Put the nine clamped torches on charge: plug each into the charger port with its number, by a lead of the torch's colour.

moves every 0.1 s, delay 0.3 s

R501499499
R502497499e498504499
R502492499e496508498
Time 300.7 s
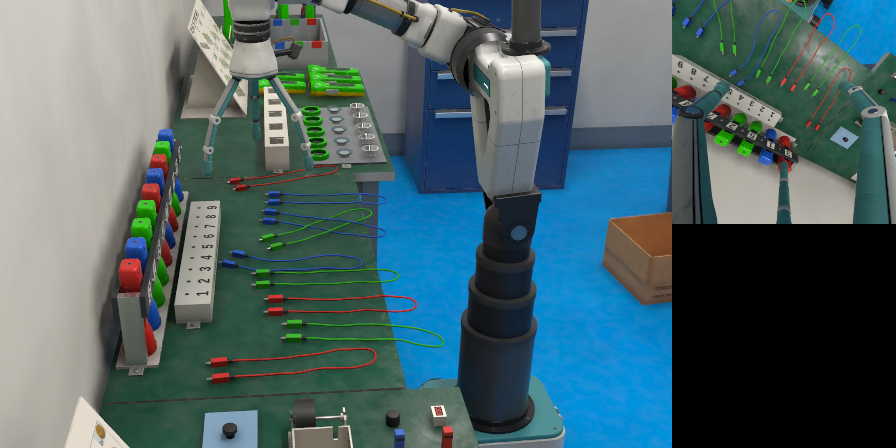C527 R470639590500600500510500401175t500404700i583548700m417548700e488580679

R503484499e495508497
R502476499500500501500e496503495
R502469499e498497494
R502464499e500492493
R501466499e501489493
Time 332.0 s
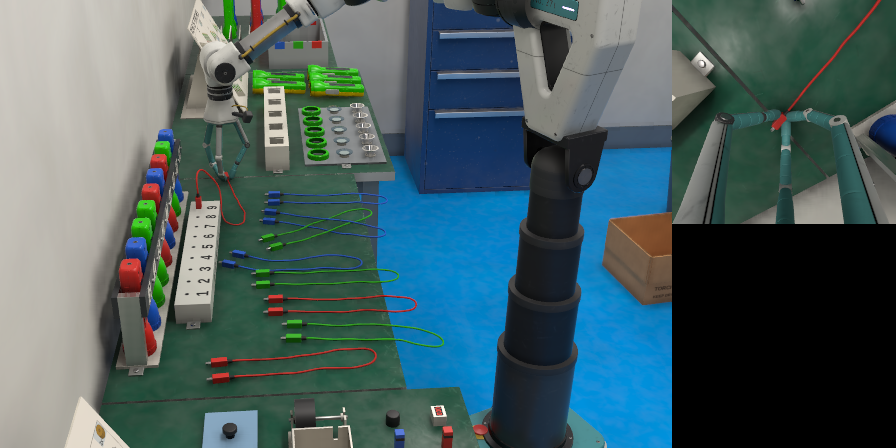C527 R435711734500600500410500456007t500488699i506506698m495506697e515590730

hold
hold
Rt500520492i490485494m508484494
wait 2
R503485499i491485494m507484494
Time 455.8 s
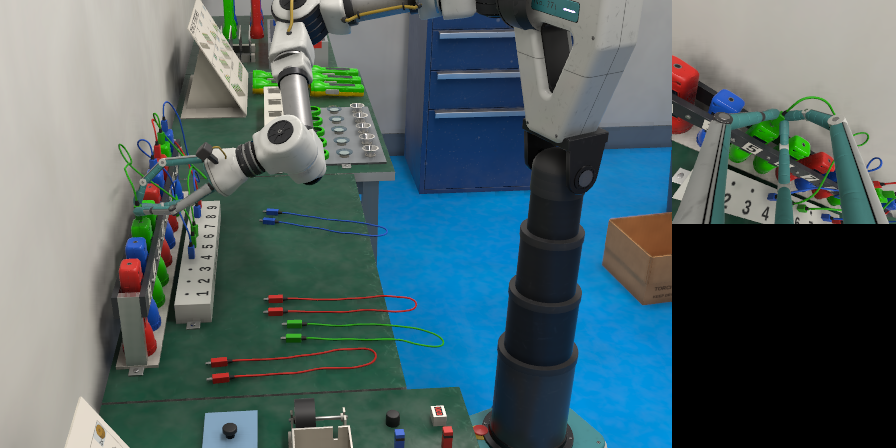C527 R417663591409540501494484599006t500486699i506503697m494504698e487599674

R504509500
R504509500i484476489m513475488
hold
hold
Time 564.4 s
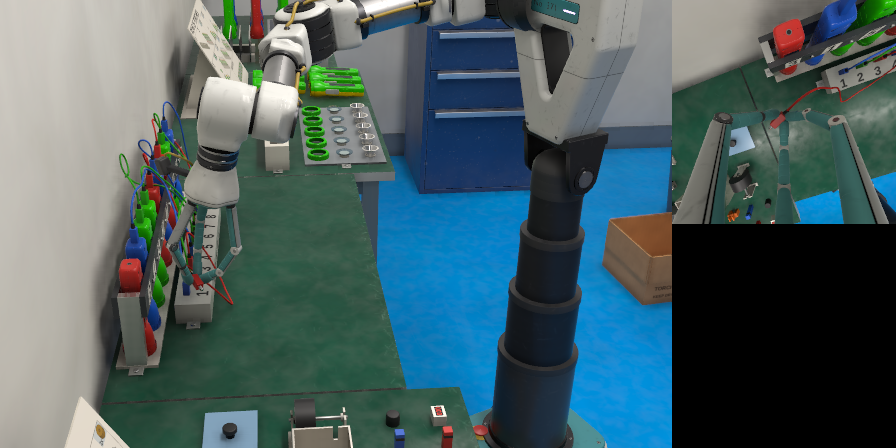C527 R447668544471595506562514577007t500486699i505505698m493504698e490593629

R483484509525473526500
R481488509526476527500i494484495m504486496
R479492509526481529500
R475495509524486532500
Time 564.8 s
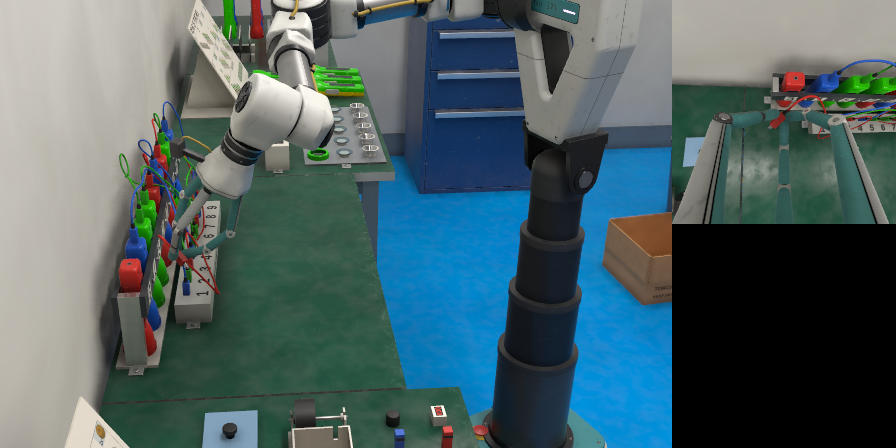C527 R439660547442581510530509595007t500486699i505505697m493504698e489588630

R471499509518491531500
R469503509512495528500
R471507508506498520500
R475508506
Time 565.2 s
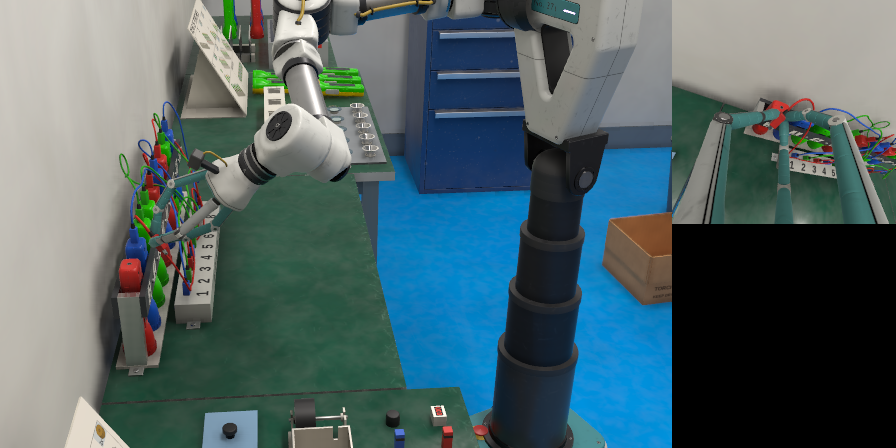C527 R430656551418555515510487599007t500486699i506505698m493504698e490588626

R484506504
hold
hold
hold
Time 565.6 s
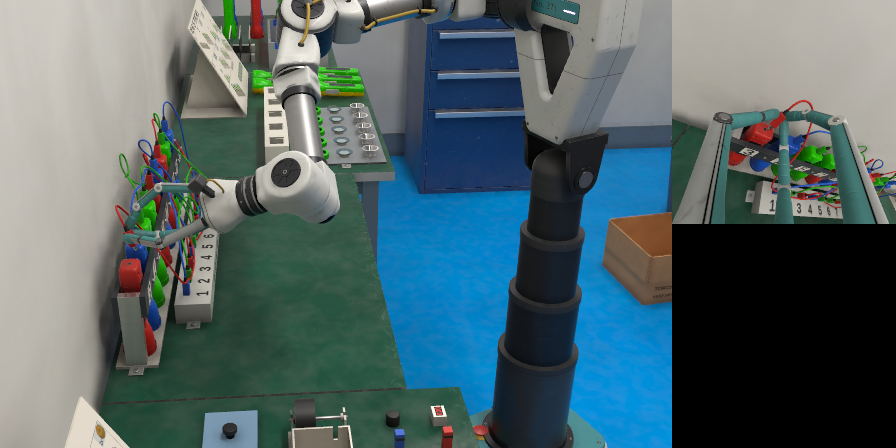C527 R420657553408535517511482598007t500486699i506505698m493504698e491592624

hold
R501507499502499500500
R501514498504499500500
R500516499
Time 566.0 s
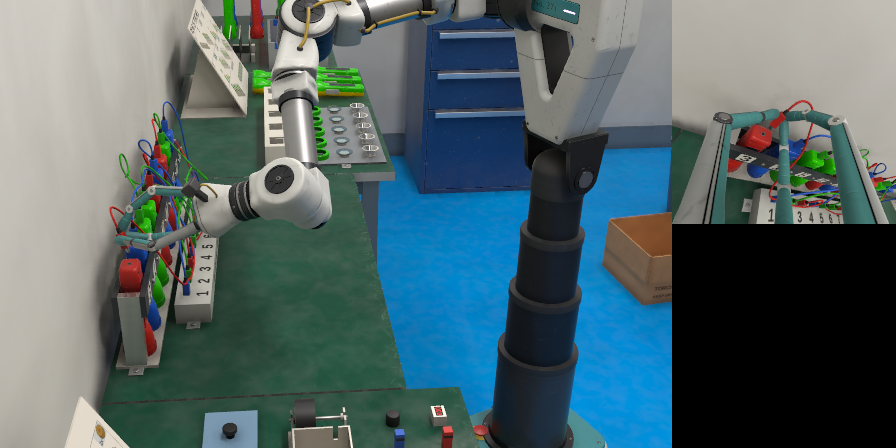C527 R419657554408534517511482598007t500486699i506505698m493504698e491592624

R498513500
R499510501
R500508502
R503506500500500499500
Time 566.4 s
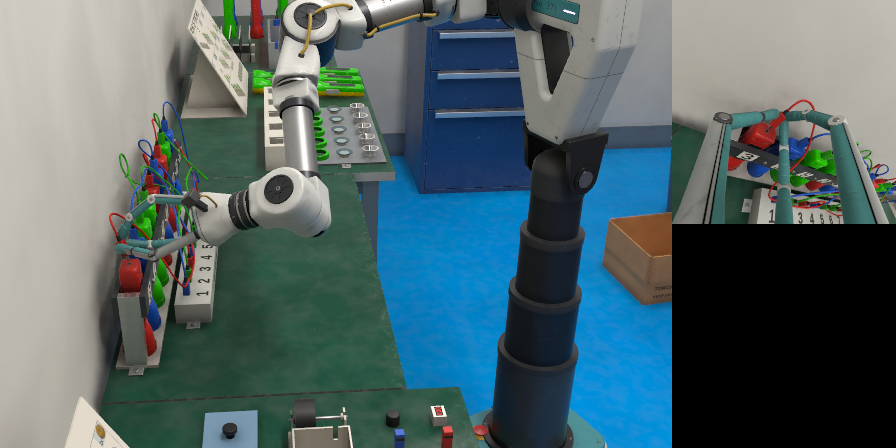C527 R418662554408534517510478597007t500486699i506505698m493504698e492595623

R505506499t500523491i492483494m505485496
R506505499500500497500t500525489i489480491m507483494
R507504499500499496500t500527489i486478490m510482493
R507503499500499495500t500528488i485478489m510481492
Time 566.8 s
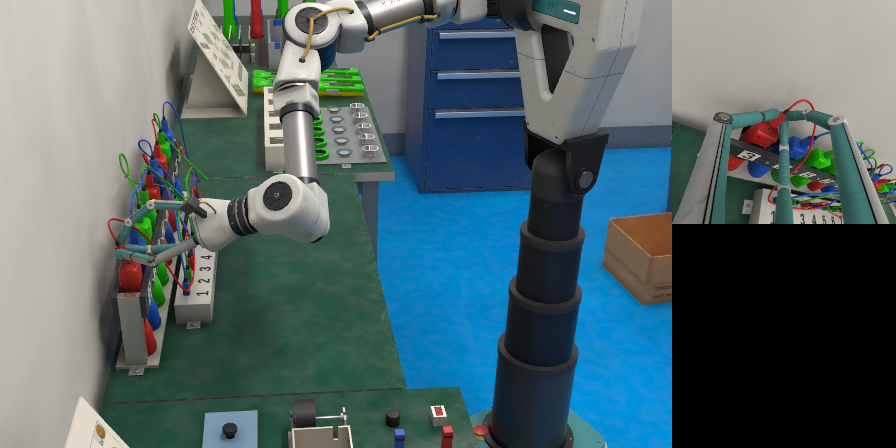C527 R418663554408534517510479597007t500486699i506505698m494504698e493596622

R508503499500499494500i485478489
R508503499499500494500m509481493
R508503499499500494500i486477490m508481493
hold
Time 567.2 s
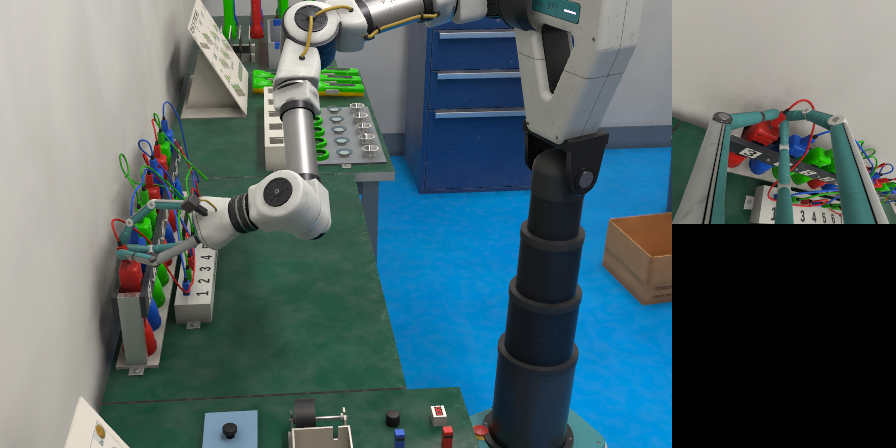C527 R419663554409537516509479597006t500486699i506504698m494504697e492595623

hold
Ri487478491m507481493
hold
hold
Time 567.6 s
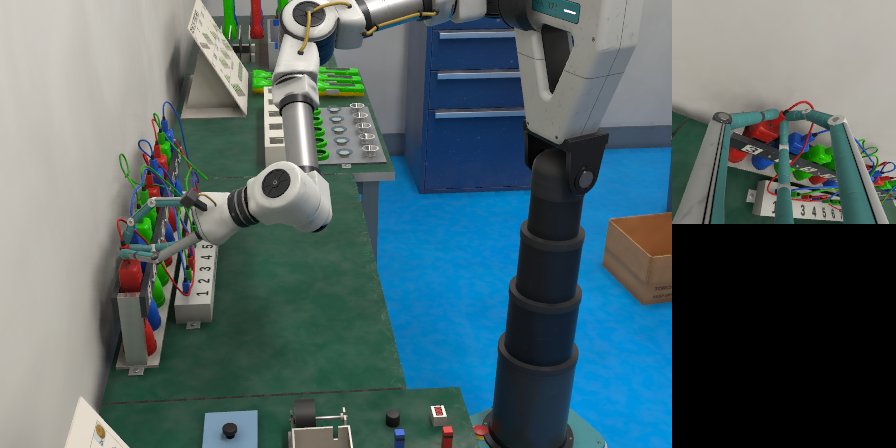C527 R420663554410541516508480598006t500486699i506504697m494503698e492594624

R506506500500500501500t500533485i483475487m512478490
R507507500499500504500i482474487m513477490
R508508500499500506500t501534484
R507509500i483474487
R506510500500500502500
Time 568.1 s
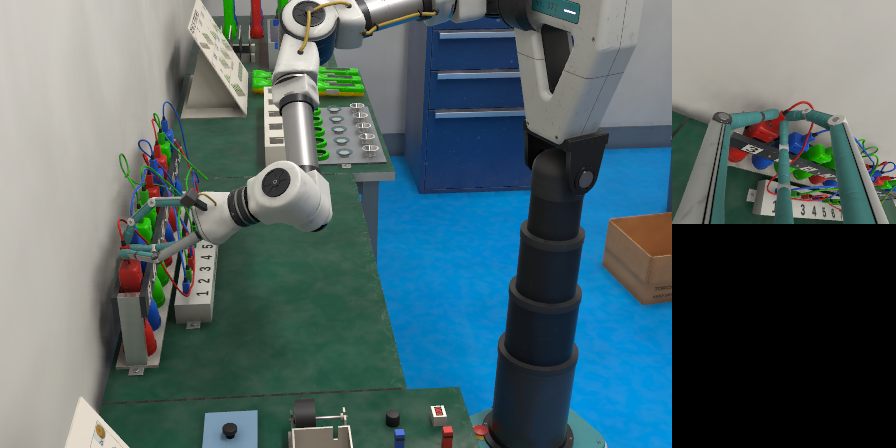C527 R420663554410540516509480598006t500486699i506504697m494503698e492595624

R505510499m511477490
R505509499
hold
hold
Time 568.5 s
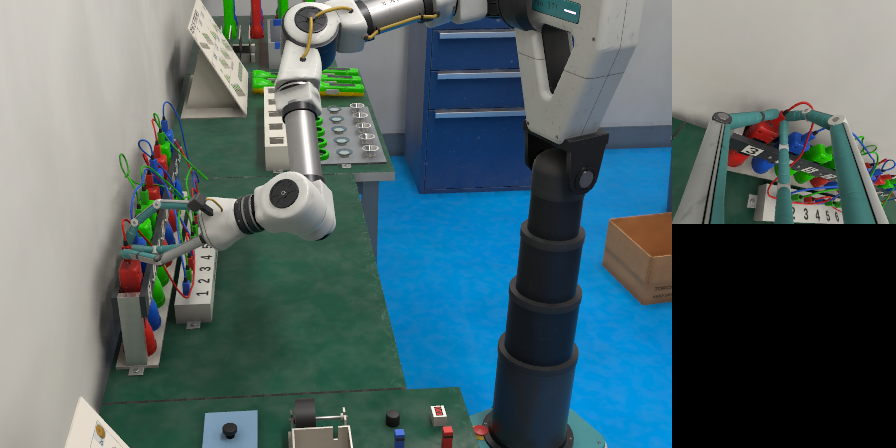C527 R420664554407534516510482598006t500486698i506504697m494503698e492597623

R505509500500499498500t501537482i480472485m514475488
R505510500t501539481i478471484m516474487
R504512500i478470484
R504513500t501539481m516473487
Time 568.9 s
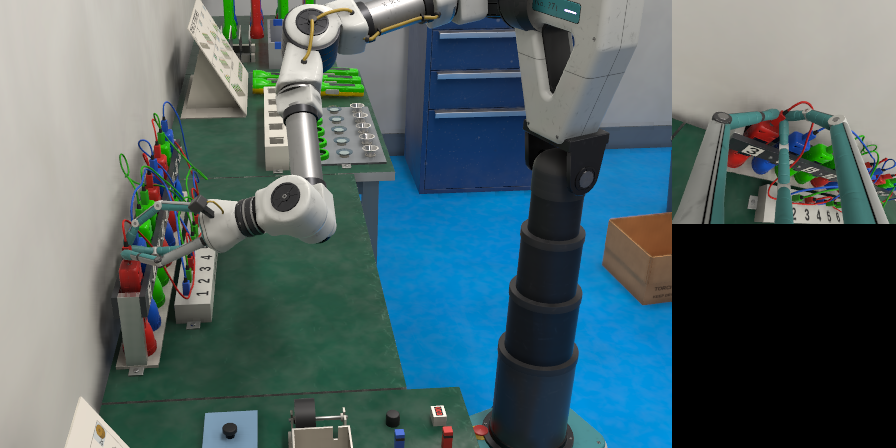C527 R420664554407534516511482598006t500486698i506504697m494503698e493597623

Rt500536484i464478477m535480477
hold
hold
Ri467476478
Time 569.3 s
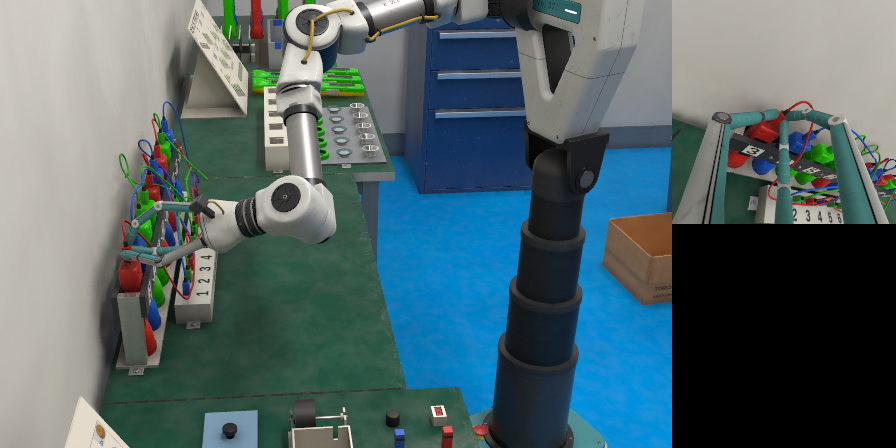C527 R420664554407533515510483598006t500486698i506504697m495503698e493598623

Rm532478479
hold
hold
hold
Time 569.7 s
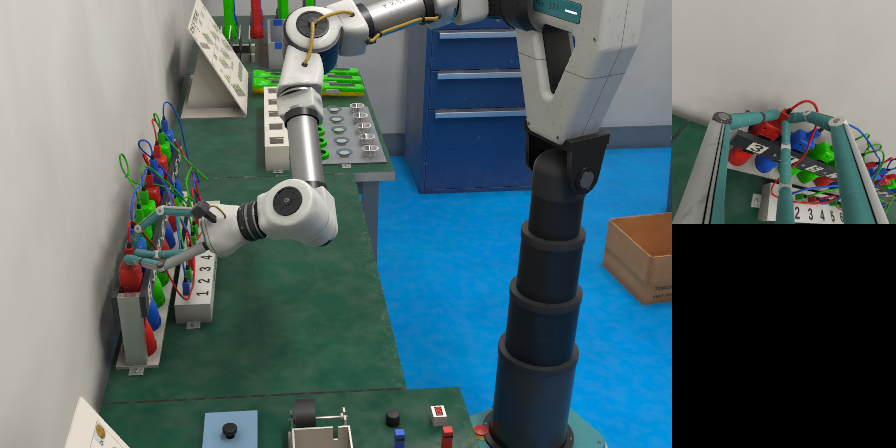C527 R421666553407534515509483598005t500487698i504506697m497505697e493598623

hold
hold
hold
R502505502
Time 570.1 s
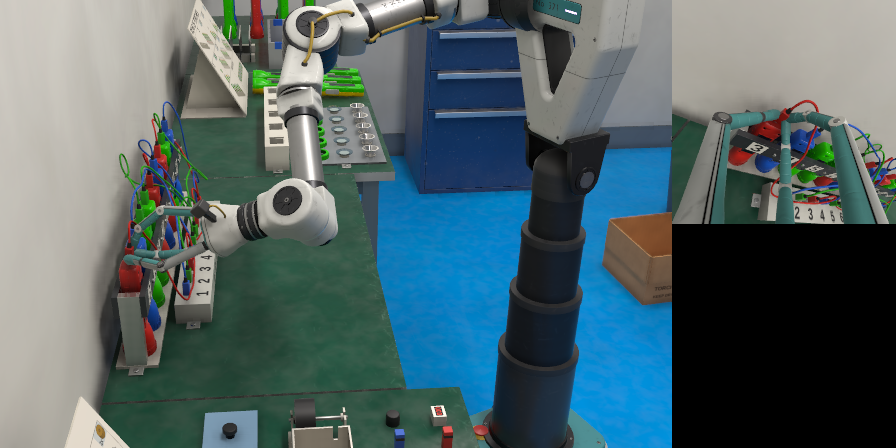C527 R421666553407534515509483598005t500487698i503506696m497505697e493598623

hold
hold
hold
hold
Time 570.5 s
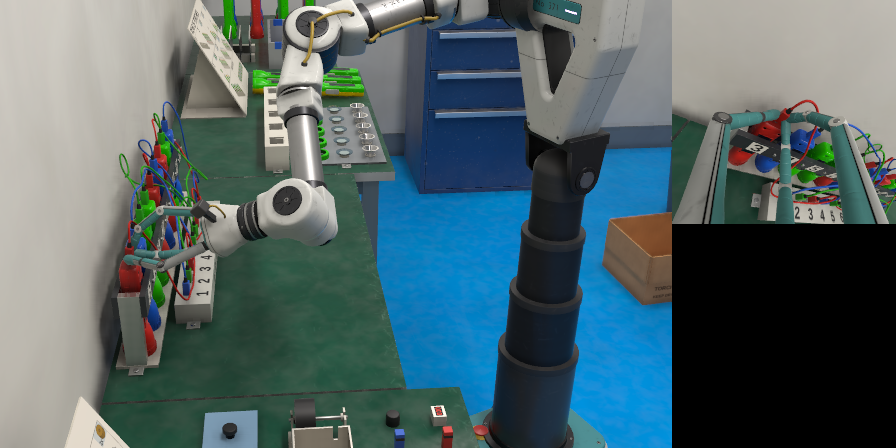C527 R421666553407534515509483598005t500487698i503506696m497505697e493598623

hold
hold
R501502502t500534486i468477480m531479480
R501500502t500525490i476483486m523484486
Rt500509497i492494496m508494496
